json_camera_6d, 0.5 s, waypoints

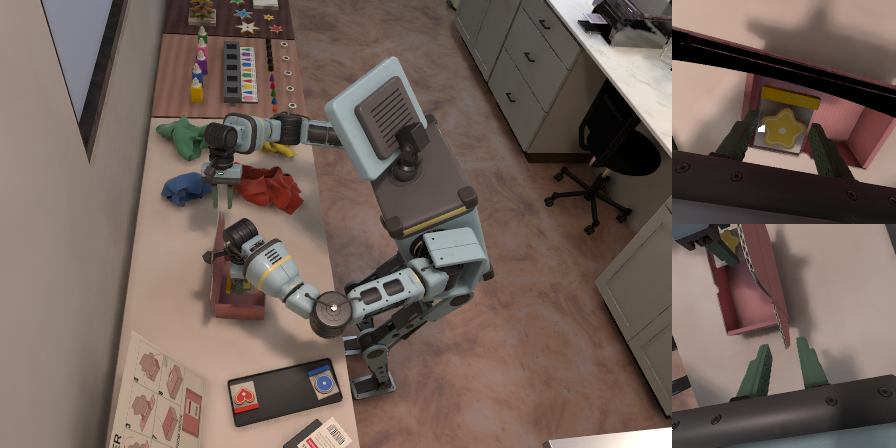R -336 -60 1551, -7 89 45, -100 -5 -7, 30. L -273 164 1496, -14 65 75, -4 -76 65, 60. Base. Camera 1382, 13 -65 -75
{"right": {"position": [-0.336, -0.060, 1.551], "rotation": [0.037, 0.457, -0.888, -0.997, -0.049, -0.067], "gripper": 0.030}, "left": {"position": [-0.273, 0.164, 1.496], "rotation": [-0.990, -0.058, -0.130, -0.041, -0.759, 0.650], "gripper": 0.060}, "base": [0.000, 0.000, 0.000]}

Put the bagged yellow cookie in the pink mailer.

{"right": {"position": [-0.336, -0.060, 1.551], "rotation": [0.037, 0.455, -0.889, -0.997, -0.048, -0.066], "gripper": 0.030}, "left": {"position": [-0.291, 0.127, 1.594], "rotation": [-0.990, -0.059, -0.131, -0.041, -0.761, 0.648], "gripper": 0.058}, "base": [0.000, 0.000, 0.000]}
